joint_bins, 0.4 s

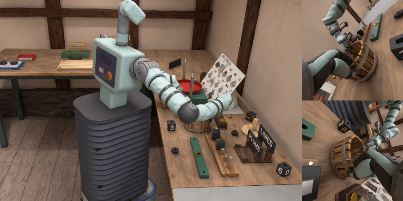R joints 1 72 -3 101 135 -86 -82, 369 -392 850, 30 8 -95, -24 97 0, 5, tips 12 30 104, 14 47 106, 3 48 105. L joints 64 4 -74 90 48 -52 40, 334 -249 851, 6 -25 -97, -23 94 -26, 7, tips 13 -30 104, 18 -50 105, 3 -51 105. Torso joints 244. Base. Camera -703 -1306 1689, 52 71 -47, 82 -58 3

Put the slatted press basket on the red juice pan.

127 131 130 130 130 128 130 0 128 128 128 128 128 128 128 128 128 130 129 129 131 130 125 130 0 129 121 124 128 133 126 128 130 127 128 128 128 128
